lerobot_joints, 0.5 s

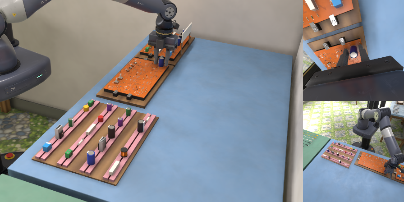R joints -52 70 41 0 69 130, 452 500 38, 0 -1 -100, 98 20 0, 34. Torso joints 514. Base. Camera 1107 -740 696, -41 75 -52, 85 52 6
{"j1.pos": -51.9, "j2.pos": 70.4, "j3.pos": 41.2, "j4.pos": -0.1, "j5.pos": 68.6, "j6.pos": 130.1, "grip.pos": 31, "t1.pos": 514.4, "forward.pos": 0.0, "left.pos": 0.0, "turn_left.pos": 0.0}

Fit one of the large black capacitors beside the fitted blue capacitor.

{"j1.pos": -51.0, "j2.pos": 66.6, "j3.pos": 43.3, "j4.pos": -0.2, "j5.pos": 70.3, "j6.pos": 129.2, "grip.pos": 31, "t1.pos": 514.4, "forward.pos": 0.0, "left.pos": 0.0, "turn_left.pos": 0.0}
